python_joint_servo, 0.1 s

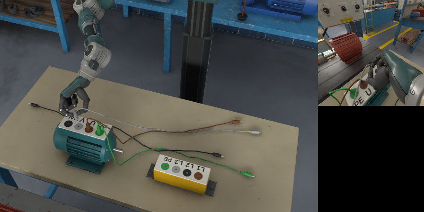R joints 53 45 -54 87 20 -66 114, 721 -273 224, 56 29 -78, 48 -88 2, 3, tips 17 34 106, 18 58 108, 6 45 63, -10 43 56, -22 42 51. Torso joints 845. Base. Camera 1405 207 1163, -64 -18 -75, -27 96 0
arm.servo_j([0.926, 0.787, -0.942, 1.511, 0.344, -1.152, 1.990])
arm.gripper.move(0.003)
arm.move_thumb(0.017, 0.034, 0.106)
arm.move_index(0.018, 0.058, 0.108)
arm.move_middle(0.006, 0.045, 0.063)
arm.move_ring(-0.010, 0.043, 0.056)
arm.move_little(-0.022, 0.042, 0.051)
torso.move(0.845)
base.move(0.000, 0.000, 0.000)

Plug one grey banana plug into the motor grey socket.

arm.servo_j([0.924, 0.787, -0.942, 1.509, 0.344, -1.150, 1.990])
arm.gripper.move(0.000)
arm.move_thumb(0.018, 0.041, 0.103)
arm.move_index(0.020, 0.051, 0.104)
arm.move_middle(0.006, 0.046, 0.063)
arm.move_little(-0.022, 0.042, 0.050)
